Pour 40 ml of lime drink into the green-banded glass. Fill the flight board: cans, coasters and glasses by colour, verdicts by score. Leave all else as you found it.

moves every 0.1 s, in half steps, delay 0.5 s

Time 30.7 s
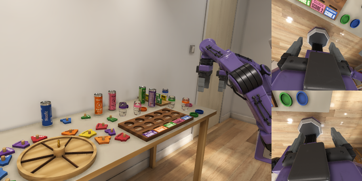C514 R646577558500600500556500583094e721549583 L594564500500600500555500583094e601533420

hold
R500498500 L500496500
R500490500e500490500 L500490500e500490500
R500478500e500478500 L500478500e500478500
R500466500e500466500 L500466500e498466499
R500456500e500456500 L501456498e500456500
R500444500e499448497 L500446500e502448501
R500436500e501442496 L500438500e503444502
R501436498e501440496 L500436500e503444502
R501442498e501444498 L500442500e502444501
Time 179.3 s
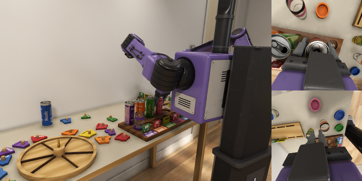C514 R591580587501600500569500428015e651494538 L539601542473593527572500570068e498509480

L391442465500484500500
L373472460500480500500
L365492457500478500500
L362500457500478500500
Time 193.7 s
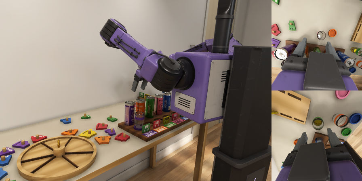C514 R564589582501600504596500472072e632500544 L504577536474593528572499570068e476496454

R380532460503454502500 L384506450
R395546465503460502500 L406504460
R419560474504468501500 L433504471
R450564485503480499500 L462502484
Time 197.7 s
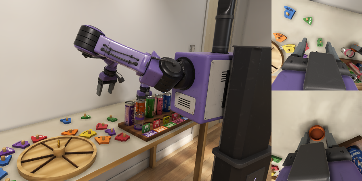C514 R518618567497600508594500535055e592530535 L458579516474593527572500570068e461505421

R501412498
R501388498e522438507
R501374498
R502366497
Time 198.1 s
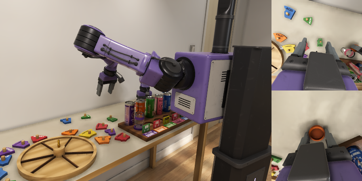C514 R518618567497600508594500535054e592530535 L458579516474593527572500570068e461505421

R502364494500498500500
R503380471502494501500
R507410432503488502500e532428492
R512446397506482502500e537432491
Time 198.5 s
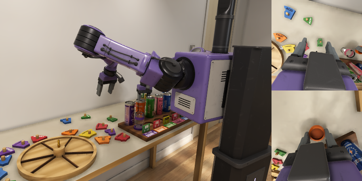C514 R517605567497600508594500535054e594522536 L458579516474593527572500570068e461505421

R514474376506480502500e534440489
R513492366507478504500e526444484
R514500365507476504500e516450480
R514502362507476504500e510454475
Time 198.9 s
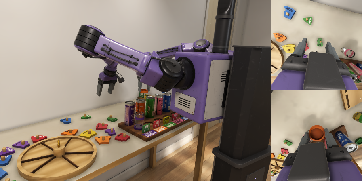C514 R518586566497600509594500535054e598510536 L458579516474593527572500570068e461505421

R514502362507476504500e503458471
R514502365507476504500e495460465
R514502365507476504500e490462462
R515508368505476503500e482468459
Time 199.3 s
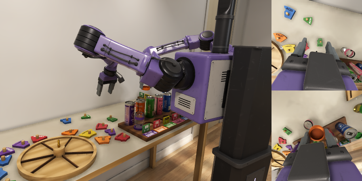C514 R519576547493599512589500545054e603498534 L458579516474593527572500570068e461505421

R513522371505478503500e471478457
R510552396505482503500e460494463
R507588432503488502500e449518475
R505618467e444538486
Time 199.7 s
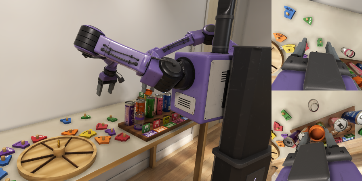C514 R522576524488598515582501558054e604491529 L458579516474593527572500570068e461505421

R502632489e441554491
R501626498e446556495
R500608500e453556497
R500578500e468550508
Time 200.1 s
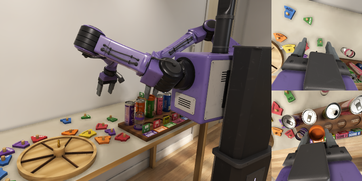C514 R524580502484597517574500568054e600486522 L458579516474593527572500570068e461505421

R500546500e485538514
Re497524515
hold
hold
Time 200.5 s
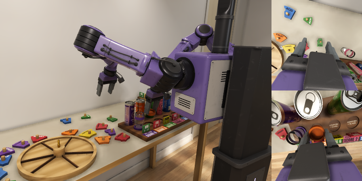C514 R524600498484597517572499570054e590494519 L458579516474593527572500570068e462505421

hold
hold
R500504500
R499508502498500499500
